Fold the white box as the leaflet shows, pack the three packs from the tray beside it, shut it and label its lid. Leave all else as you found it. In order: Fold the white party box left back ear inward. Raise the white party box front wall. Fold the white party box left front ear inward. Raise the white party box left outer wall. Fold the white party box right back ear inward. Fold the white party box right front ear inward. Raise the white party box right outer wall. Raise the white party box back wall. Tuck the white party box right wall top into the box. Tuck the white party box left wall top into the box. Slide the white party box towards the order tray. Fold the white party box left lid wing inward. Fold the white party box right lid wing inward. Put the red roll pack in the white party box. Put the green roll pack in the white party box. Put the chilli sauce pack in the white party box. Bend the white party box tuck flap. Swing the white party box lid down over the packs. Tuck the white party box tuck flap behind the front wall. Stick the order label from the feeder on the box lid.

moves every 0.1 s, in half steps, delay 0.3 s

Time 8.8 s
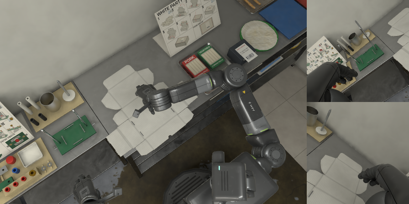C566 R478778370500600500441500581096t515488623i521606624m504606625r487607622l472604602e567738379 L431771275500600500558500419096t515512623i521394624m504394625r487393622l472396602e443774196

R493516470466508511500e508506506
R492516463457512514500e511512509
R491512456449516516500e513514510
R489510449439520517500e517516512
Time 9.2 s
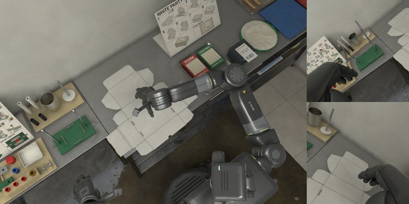C566 R477779366496599489443507582096t515488623i521606624m504606625r487607622l472604602e568739379 L431771275500600500559500419096t515512623i521394624m504394625r487393622l472396602e443774196

R487502446433524517500e517518512
R485492445423530516500e521520513
R485478447416534514500e521522513
R482464456409540513500e525526515
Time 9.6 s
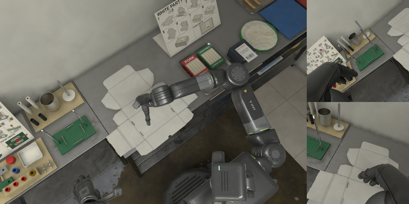C566 R475782356483589457450530581096t515488623i521606624m504606625r487607622l472604602e571742381 L431771275500600500559500419096t515512623i521394624m504394625r487393622l472396602e443774196

R481452469401546510500e528526515
R479442484394550506500e527524513
R477432505387554501500e530528513
R477432531384556498500e530530513 Le501500499
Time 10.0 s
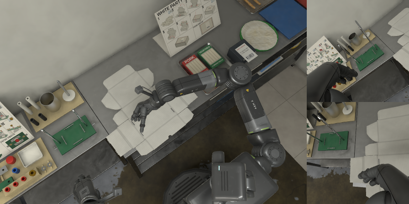C566 R470777344460549422463569563096t515488623i521606624m504606625r487607622l472604602e575747384 L431771275500600500558500419096t515512623i521394624m504394625r487393622l472396602e443774196

R479434559378560495500e532528513
R483442583373562490500e537532512
R490456607369560488500e538532510
R498476630364560487500e537532509
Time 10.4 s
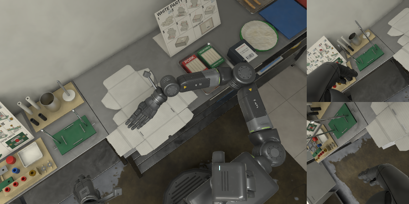C566 R463762344430487430476597506096t515488623i521606624m504606625r487607622l472604602e581752387 L431771275500600500559500419096t515512623i521394624m504394625r487393622l472396602e443774196

R508502646363562485500e537526506
R520530647366560485500
R533552646367560487500
R546582642367562487500
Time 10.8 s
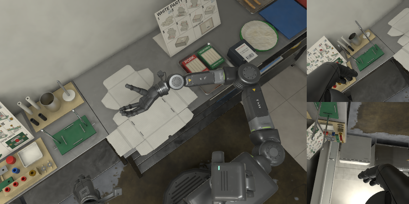C566 R460752368410457498469569435096t515488623i521606624m504606625r487607622l472604602e589758389 L431771275500600501559501419096t515512623i521394624m504394625r487393622l472396602e443774196

R558596628371562488500
R569610609376564490500
R579620593381566490500
R589620575390568490500
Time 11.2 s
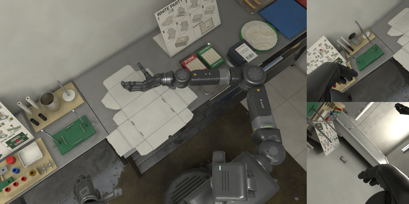C566 R467766404425507565434490425096t515488623i521606624m504606625r487607622l472604602e598764390 L431771275500600500558500419096t515512623i521394624m504394625r487393622l472396602e443774196

R595616555400568489500
R598606538412566487500
R594590523425562486500e524504499
R588576510437556484500
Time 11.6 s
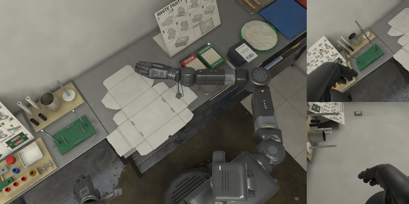C566 R483790421455561565412458479096t515488623i521606624m504606625r487607622l472604602e604768390 L431771275500600500558500419096t515512623i521394624m504394625r487393622l472396602e443774196

R582564501445550484500
R576554493452546485500
R568546487458540485500
R558536485465534487500
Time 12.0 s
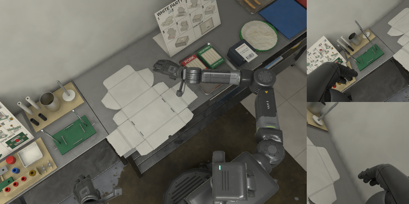C566 R503812425485593533413472541096t515488623i521606624m504606625r487607622l472604602e609770389 L431771275500600500559500419096t515512623i521394624m504394625r487393622l472396602e443774196

R548528487472528488500
R540520486479522490500
R528514489485516493500
R518508493490510496500
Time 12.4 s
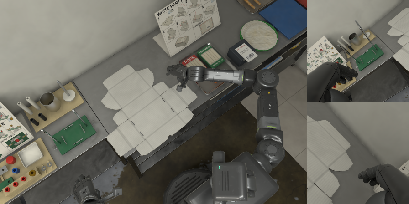C566 R519823421502600502430500571096t515488623i521606624m504606625r487607622l472604602e613771389 L431771275500600500559501419096t515512623i521394624m504394625r487393622l472396602e443774196

hold
hold
hold
hold
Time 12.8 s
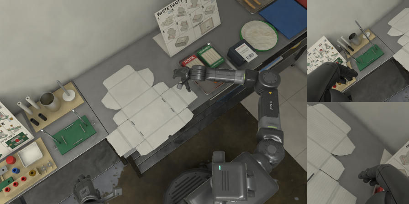C566 R524826419506599492438510578096t515488623i521606624m504606625r487607622l472604602e614771388 L432771275500600500559500419096t515512623i521394624m504394625r487393622l472396602e443774196

hold
R501498501
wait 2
R503498500
Le497506506
Le494512511
Le491518517
hold
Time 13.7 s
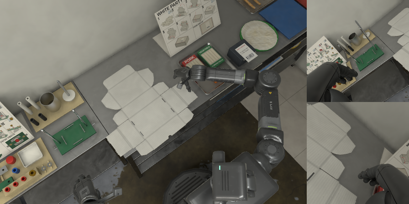C566 R524825419506599492438510578096t515488623i521606624m504606625r487607622l472604602e614771388 L431771275500600500559500419096t515512623i521394624m504394625r487393622l472396602e443774196

Le491516520
Le490520524
Le488524528
Le490522527
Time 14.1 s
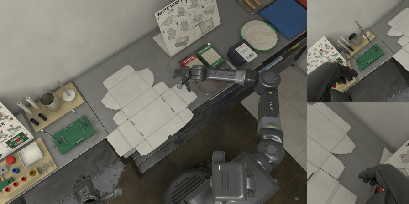C566 R524825419506599492438510578096t515488623i521606624m504606625r487607622l472604602e614771388 L431771275500600500559500419096t515512623i521394624m504394625r487393622l472396602e442777198

L501500501e490524530
R496530507 L504522524e495514518
R488576517499500499500 L505552559499498499500
R486602520e469538500 L507574582496498499500
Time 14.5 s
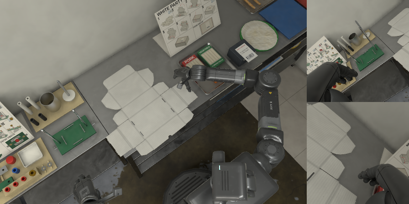C566 R524825419506599492438510578096t515488623i521606624m504606625r487607622l472604602e614771388 L431771275500600500559501419096t515512623i521394624m504394625r487393622l472396602e440781204

R486598520e470536498 L506580589497498497500e491480506
R491566514 L504582588499498499500e485508534
R497530506 L506582589499498499500e481544566
L509578589e485564585
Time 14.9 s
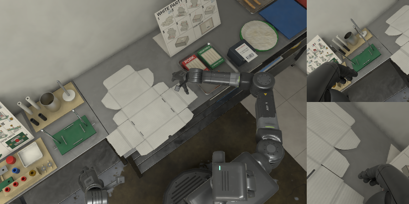C566 R522840422507599491438511577096t515488623i521606624m504606625r487607622l472604602e611776388 L432782287501600498559498419096t515512623i521394624m504394625r487393622l472396602e439781205

L509578589499500499500
L507578588499498499500
L507580588499498499500
L506580586499498499500
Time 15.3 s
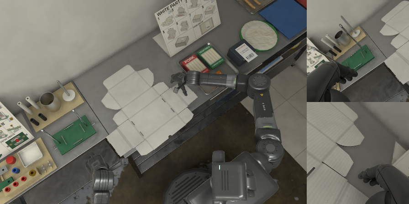C566 R521847423507599491438511577096t515488623i521606624m504606625r487607622l472604602e608779388 L433801307503600496560495420096t515512623i521394624m504394625r487393622l472396602e435790221

L506580586
L507580585499498499500
L507580585
L506580586499498499500
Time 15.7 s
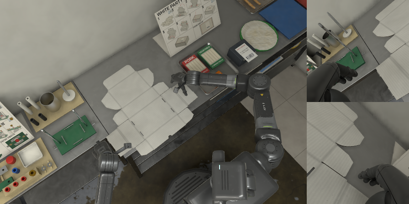C566 R521847423507599491438511577096t515488623i521606624m504606625r487607622l472604602e608779388 L434816323504600495561493421096t515512623i521394624m504394625r487393622l472396602e436799234

L504578585499498499500e536542574
L504578585499498499500
L504580585499498499500
L503558561
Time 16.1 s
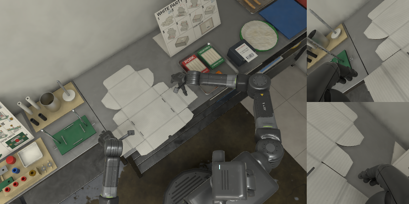C566 R521847423507599491438511577096t515488623i521606624m504606625r487607622l472604602e608779388 L435835343506600493562490422096t515512623i521394624m504394625r487393622l472396602e443810252

L502526528
hold
hold
L499498496
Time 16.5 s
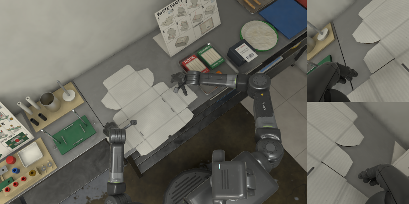C566 R521847424507599491438511577096t515488623i521606624m504606625r487607622l472604602e608779388 L436847355507599491562489422096t515512623i521394624m504394625r487393622l472396602e448814263

hold
hold
R500498497
L499496496
